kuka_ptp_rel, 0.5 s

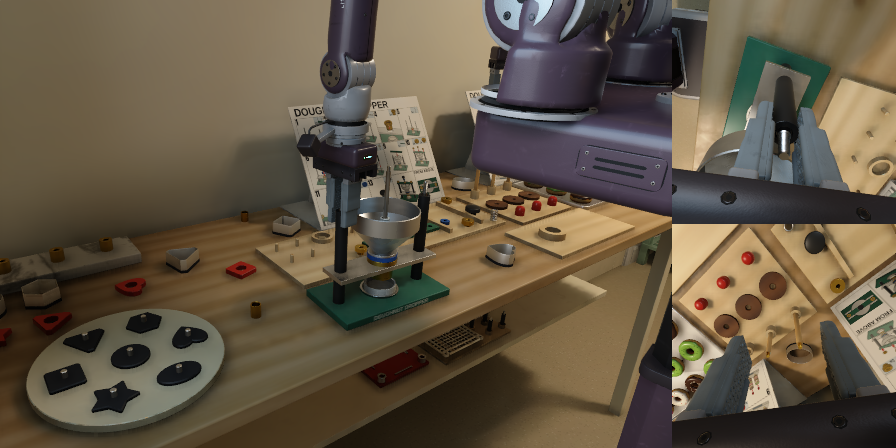R joints 40 37 16 86 0 41 0, 406 -476 291, 0 0 -100, 64 77 0, 59. L joints -4 25 44 106 2 5 -92, 346 168 175, -1 0 -100, 100 -7 -1, 20. Torso joints 875. Base. Camera -170 741 480, 63 -68 -38, -72 -69 3

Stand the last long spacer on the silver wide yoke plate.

R: PTP_REL {A1 0.01, A2 0.13, A3 -0.04, A4 -0.14, A5 0.01, A6 0.08, A7 -0.02}
L: PTP_REL {A1 -0.11, A2 0.38, A3 -0.02, A4 -0.26, A5 -0.64, A6 -0.05, A7 0.70}
L: GRIP(35.0)
